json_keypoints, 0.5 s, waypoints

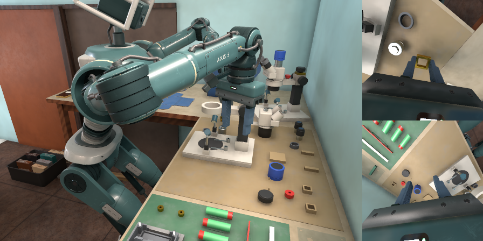R 405 -262 193, 0 0 -100, -73 68 0, 54. L 405 131 45, 0 0 -100, -8 100 0, 33. Base. Camera 325 -852 472, -9 91 -41, 100 10 -1
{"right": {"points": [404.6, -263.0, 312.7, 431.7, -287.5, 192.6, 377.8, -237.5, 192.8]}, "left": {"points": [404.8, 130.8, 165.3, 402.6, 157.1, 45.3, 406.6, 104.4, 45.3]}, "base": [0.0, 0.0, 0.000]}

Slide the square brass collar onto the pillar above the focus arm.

{"right": {"points": [404.7, -262.9, 312.8, 431.8, -287.4, 192.7, 377.8, -237.4, 192.8]}, "left": {"points": [413.6, 93.7, 271.6, 413.4, 104.2, 151.7, 412.8, 84.2, 151.6]}, "base": [0.2, 0.1, 0.000]}
